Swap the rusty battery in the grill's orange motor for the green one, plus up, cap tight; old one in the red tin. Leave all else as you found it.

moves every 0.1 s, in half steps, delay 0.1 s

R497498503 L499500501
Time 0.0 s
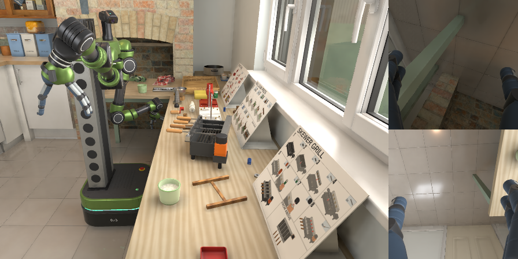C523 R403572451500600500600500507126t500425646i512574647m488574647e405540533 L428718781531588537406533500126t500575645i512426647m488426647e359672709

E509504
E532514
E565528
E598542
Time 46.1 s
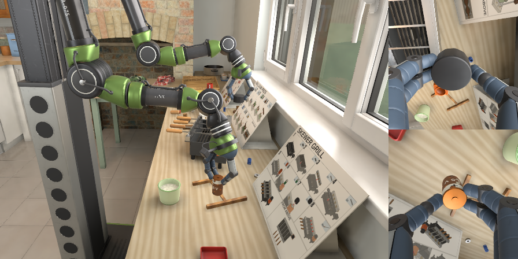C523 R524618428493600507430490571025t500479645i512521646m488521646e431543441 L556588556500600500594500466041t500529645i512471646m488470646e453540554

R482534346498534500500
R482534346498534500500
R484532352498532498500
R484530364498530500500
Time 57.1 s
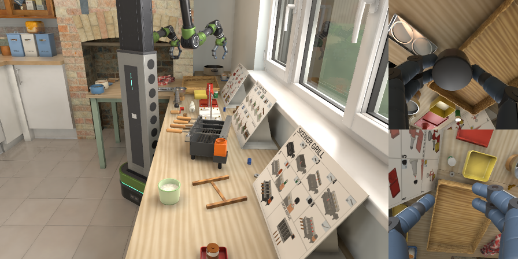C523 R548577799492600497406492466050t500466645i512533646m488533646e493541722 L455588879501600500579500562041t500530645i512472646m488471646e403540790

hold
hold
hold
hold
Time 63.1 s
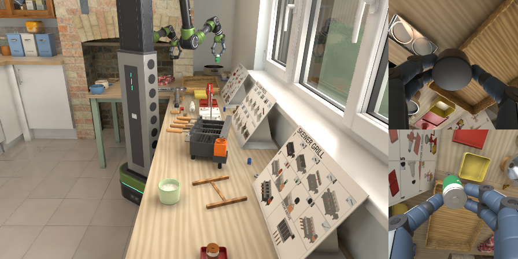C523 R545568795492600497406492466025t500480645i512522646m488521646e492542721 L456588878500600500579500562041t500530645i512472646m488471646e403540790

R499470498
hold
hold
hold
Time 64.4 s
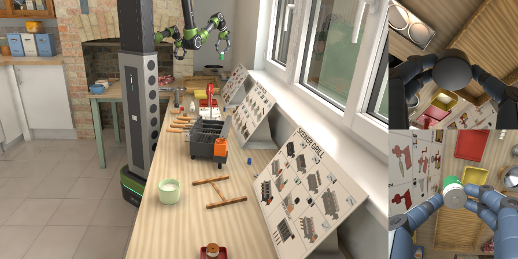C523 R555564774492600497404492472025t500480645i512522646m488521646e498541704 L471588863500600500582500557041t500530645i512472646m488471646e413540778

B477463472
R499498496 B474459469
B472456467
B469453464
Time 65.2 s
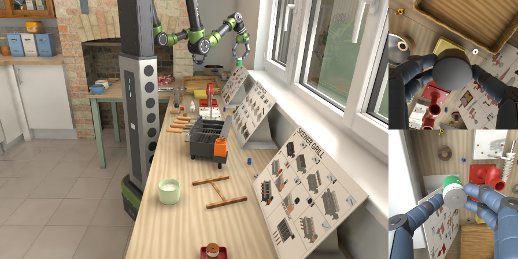C523 R578564699492600499401491493025t500480645i512522646m488521646e508542643 L515588804500600500593500538041t500530645i512472646m488471646e440540733

B461441455
B460440454
B460440453
B460439453
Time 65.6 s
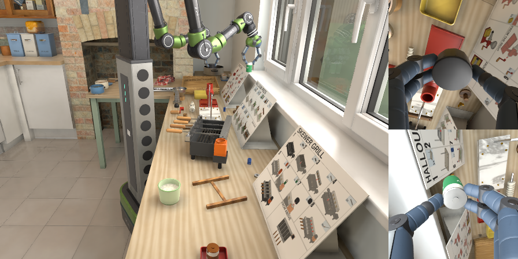C523 R584564655491600500400491505025t500480645i512522646m488521646e508542613 L535588767500600500597500526041t500530645i512472646m488471646e450540710

B460439453
B459439453
B460440453
B461440455
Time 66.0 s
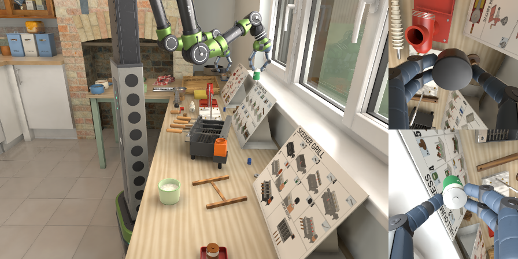C523 R585565603492600502402491519025t500480645i512522646m488521646e503541572 L551588720500600500599500512041t500530645i512472646m488471646e459540676

B462442456
B463444457
B465446459
Rt500508498i500491498m500492498 B467449461
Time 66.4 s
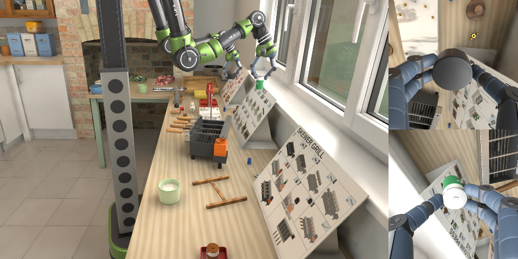C523 R577564548492600503406491533025t500480645i512522646m488521646e490541526 L561588670500600500600500497041t500530645i512472646m488471646e464540636

B469452463
B471455465
B473458468
B476462471
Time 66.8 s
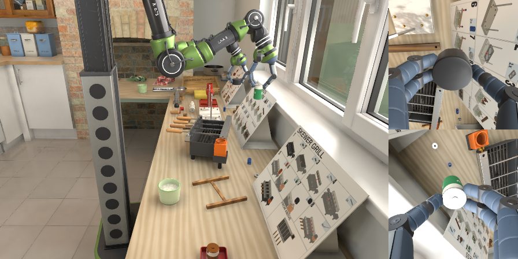C523 R566564511492600504410491543025t500479645i512521646m488521646e477541498 L564588633500600500599500486041t500530645i512472646m488471646e464540610

B478466474
B481470478
B484475481
B488480485
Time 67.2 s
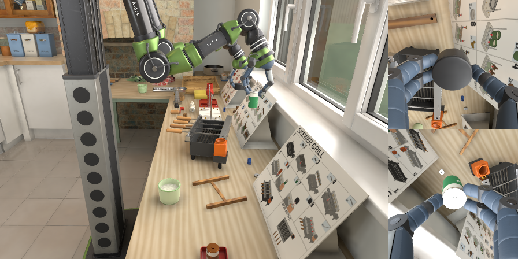C523 R557564487493600505413491549025t500479645i512521646m488521646e468541481 L563588609500600500598500480041t500530645i512472646m488471646e462540593

B490484488
B493489492
B496494495
hold
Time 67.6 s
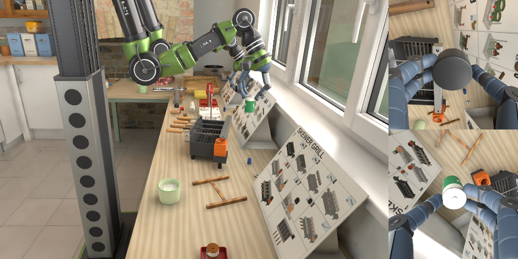C523 R553564478493600505415491552025t500479645i512521646m488521646e463541474 L563588600500600500597500477041t500530645i512472646m488471646e461540587

hold
hold
hold
hold
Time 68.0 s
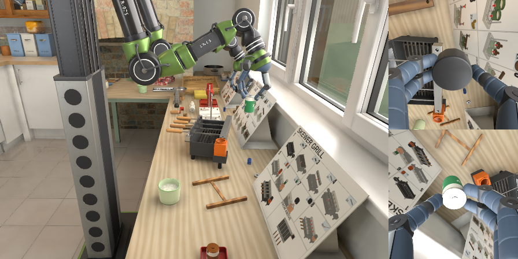C523 R553564479493600504415492552025t500479645i512521646m488521646e463541474 L563588600500600500597500477041t500530645i512472646m488471646e461540587

hold
hold
R498498500
hold
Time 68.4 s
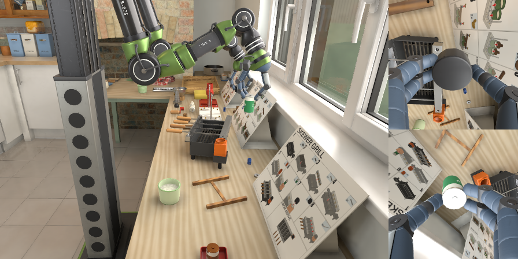C523 R553564478493600504415492552025t500479645i512521646m488521646e463541474 L562588600500600500597500477041t500530645i512472646m488471646e461540586

hold
R490510513500496500500
R483524526500494500500
R470546549500488500500
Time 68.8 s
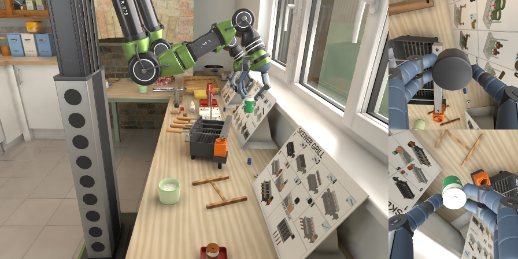C523 R552566480492600504414491551025t500479645i512521646m488521646e462542474 L563588600500600500597500477041t500530645i512472646m488471646e461540586

R460564570500484500500
R452578587500480500500
R446588596500478500500
R446592600500476500500
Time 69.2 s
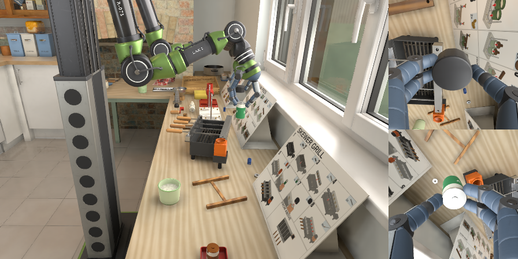C523 R547576491492600503410491543025t500479645i512521646m488521646e456543474 L563588600500600500597500477041t500530645i512472646m488471646e461540586

R444594600502476500500
R447588594502476500500
R450582587502478500500
R462564570502482498500
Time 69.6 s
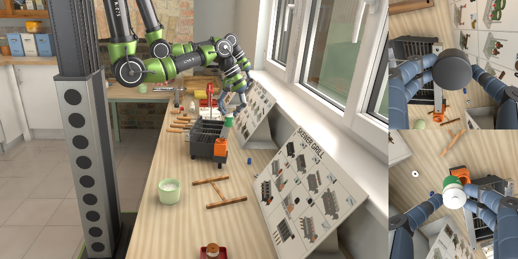C523 R538591507491600502405491531025t500479645i512521646m488521646e449544474 L563588600500600500597500477041t500530645i512472646m488471646e461540586

R470546549502488498500
R483526528
hold
hold
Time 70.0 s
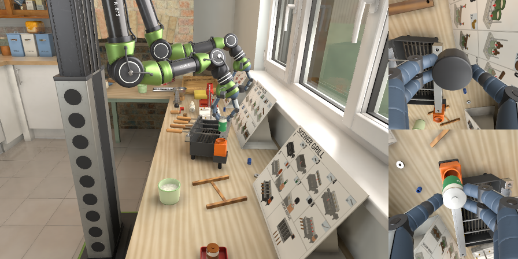C523 R534599515492600502403492524025t500479645i512521646m488521646e447544474 L563588600500600500597500477041t500530645i512472646m488471646e461540586

hold
R498498500
hold
R496508500
R496526500
R496542500498498500500
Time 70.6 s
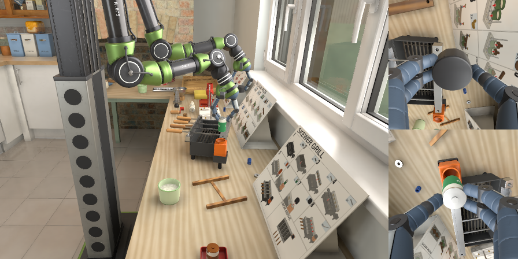C523 R534600515492600502403492524025t500479645i512521646m488521646e447544474 L563588600500600500597500477041t500530645i512472646m488471646e461540587

R496546500
R496542500
R498538500500500500500
R498534498
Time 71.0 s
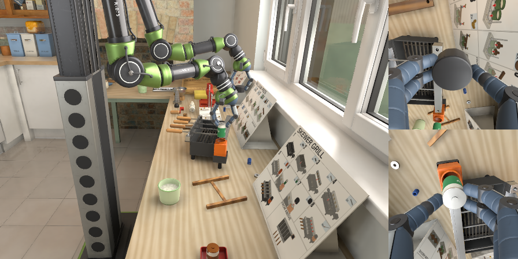C523 R534607515492600501403492524025t500479645i512521646m488521646e447544474 L563588600500600500597500477041t500530645i512472646m488471646e461540587

R498534498
R498538498
R498546500
R498548500
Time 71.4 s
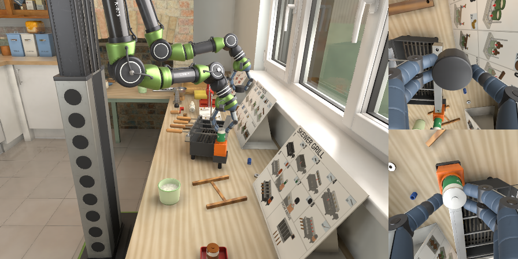C523 R534612515492600501403491524025t500479645i512521646m488521646e448544474 L563588600500600500597500477041t500530645i512472646m488471646e461540587

R496548500t500509497i500492497m500494498
R498538498
hold
R498508500
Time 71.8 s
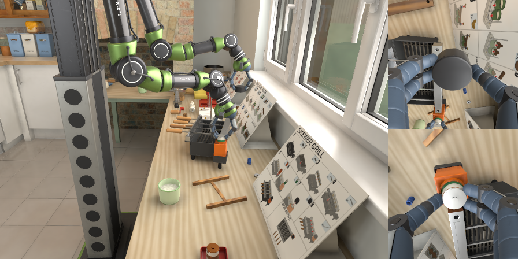C523 R534620515491600501403491524025t500479645i512521646m488521646e449544475 L563588600500600500597500477041t500530645i512472646m488471646e461540587

hold
hold
hold
Rt500504499i500496499m500497499 L491504477500504500500
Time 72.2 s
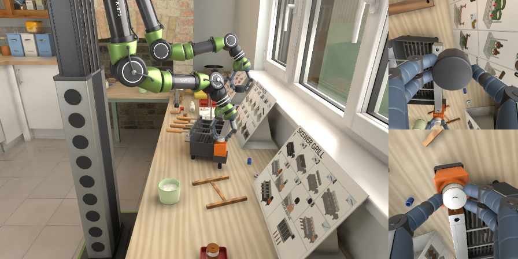C523 R534621515492600501403492524025t500479645i512522646m488521646e449543475 L563588600500600500597500477041t500530645i512472646m488471646e461540586

R498496498t500501500i500500501m500500501 L482508452500510500500
R498478498500506500500t500498500i500501500m500502500 L468518414500518500500
R497454494500514500500t500497500i500503500m500503500 L457524382500526500500
R491422475500524500500t500496499i500503499m500504499 L450530359500530500500
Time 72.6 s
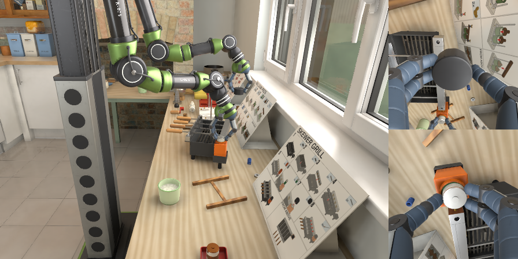C523 R534620515492600501404492525028t500477645i512523647m488522647e449544475 L560590592500600500596500471041t500530645i512472646m488471646e458541585

R484404450500532500500t500492500i500508500m500508500 L446532347500534500500
R472404412500540500500t500490500i500508500m500509500 L444534342500534500500
R465418383500544500500 L442534340500534500500
R458438360500546500500i500504500 L442534340498534500500
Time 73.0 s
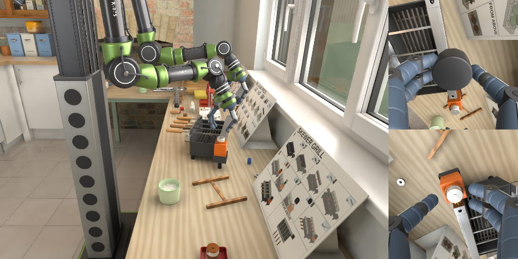C523 R530604504493600504411492545046t500468645i512531646m488531646e442544471 L550596564500600501588500452041t500530645i512472646m488471646e449543580

R455456350500546502500 L442534340498536500500
R454470346500546502500 L442534340498536500500
R452480343498544500500 L444534342498534500500
R452490343498544500500 L446534347498534500500
